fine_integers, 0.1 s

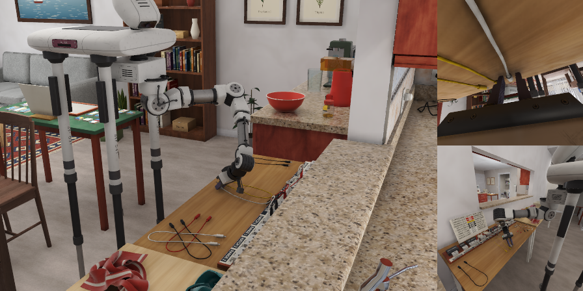R 503 96 736, -65 28 -71, -39 -92 0, 24. Base. Camera 1321 -1523 1564, -43 84 -33, 89 45 -1
50287,9563,73555,-27121,5484,11275,2369,0,0,0

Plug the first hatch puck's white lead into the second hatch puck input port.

50287,9559,73456,-27122,5483,11256,0,-4,-2,1
